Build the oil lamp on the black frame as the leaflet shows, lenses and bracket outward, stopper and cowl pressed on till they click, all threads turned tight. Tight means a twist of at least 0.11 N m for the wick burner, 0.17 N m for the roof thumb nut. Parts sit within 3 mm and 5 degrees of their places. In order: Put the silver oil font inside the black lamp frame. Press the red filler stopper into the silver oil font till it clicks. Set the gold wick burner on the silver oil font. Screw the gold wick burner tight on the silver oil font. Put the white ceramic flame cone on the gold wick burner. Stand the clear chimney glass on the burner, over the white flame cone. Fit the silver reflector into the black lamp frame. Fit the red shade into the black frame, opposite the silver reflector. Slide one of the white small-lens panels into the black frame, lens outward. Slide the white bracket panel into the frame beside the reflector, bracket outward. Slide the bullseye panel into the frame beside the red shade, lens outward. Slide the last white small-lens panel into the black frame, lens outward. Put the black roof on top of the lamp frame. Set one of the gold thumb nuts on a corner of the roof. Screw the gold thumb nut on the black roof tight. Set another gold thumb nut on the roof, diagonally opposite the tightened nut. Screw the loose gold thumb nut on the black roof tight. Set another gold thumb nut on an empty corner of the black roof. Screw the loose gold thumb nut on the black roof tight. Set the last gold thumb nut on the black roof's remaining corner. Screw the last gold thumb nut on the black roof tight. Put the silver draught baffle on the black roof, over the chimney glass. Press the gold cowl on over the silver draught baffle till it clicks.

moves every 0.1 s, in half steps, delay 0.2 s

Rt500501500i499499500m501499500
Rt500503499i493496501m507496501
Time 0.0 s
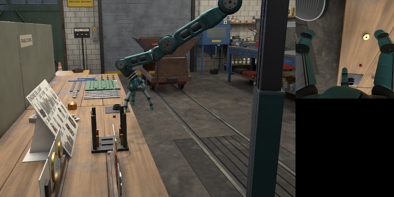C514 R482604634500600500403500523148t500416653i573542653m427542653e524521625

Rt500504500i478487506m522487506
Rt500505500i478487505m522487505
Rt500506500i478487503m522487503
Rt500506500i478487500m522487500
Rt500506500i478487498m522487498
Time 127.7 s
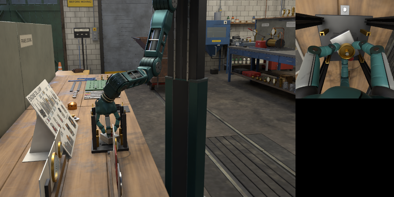C514 R453612562504599511595500468033t500477651i526515652m480511651e501547607

R503500499498444499500t500498499i501501499m499501499
R502500501498412499500i502501499m499501499
R501500503500398500500t500497500i503502500m497502500
R501500503499402502500i502501500m497502500
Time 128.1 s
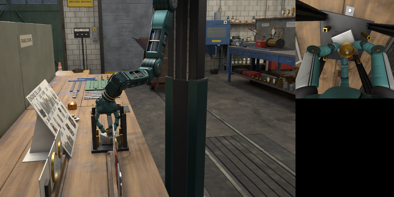C514 R453612562501599511600499500038t500475651i529517652m478512651e505551614

R499500502497440501500m497502500
R500500500498478499500t500499500
hold
Ri499500500m500500501
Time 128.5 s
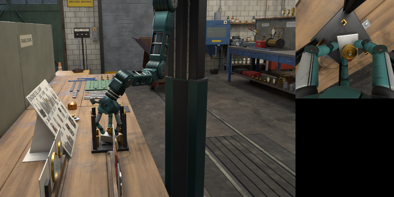C514 R453612562494599509584500554045t500473651i531518652m475515651e508553621

Rm501500500
hold
hold
R502502501
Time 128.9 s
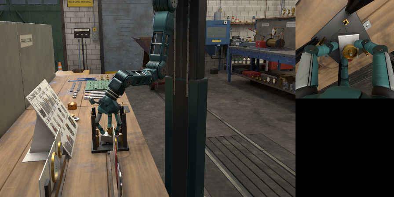C514 R453612562495599509584500554045t500472651i531518652m475515651e508553621

hold
hold
Ri499499499m501500500
hold
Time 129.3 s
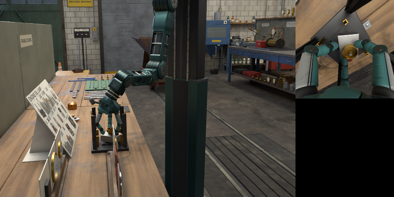C514 R453612562495599509585500553044t500472651i531518652m475514651e508553621

R500500500500502500500t500502501i501500500m502499501
R500500500500506500500i501501501
R500500500500510500500t500502501m502499501
R498500499499514502500t500502499i496498499m502499499
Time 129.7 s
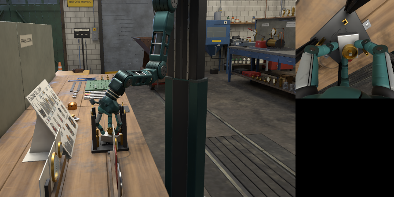C514 R454612562495599509586499552043t500474652i532518652m477514652e508553621

R498500499500536500500t500505498i490494498m507496498
R500500500500570500500t500508497i487492496m510494496
R498500499500594500500
R496500498502600501500
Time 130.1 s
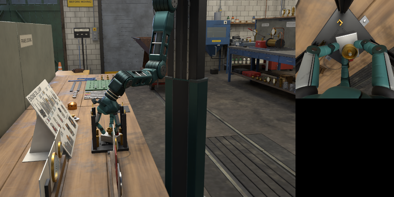C514 R454612562498599510597500524036t500479650i529517652m478513652e507552617

R499500497502600501500i490494497
R498498499500602500500
R497498501501602498500
R498500499501600498500
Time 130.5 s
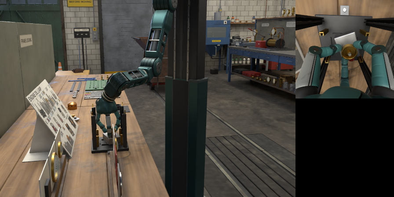C514 R453612562506600508581500442033t500482649i528516652m478513652e500546604

R498500499501600498500
R499498502503600499500
R499498502503578499500
R499498502500538500500
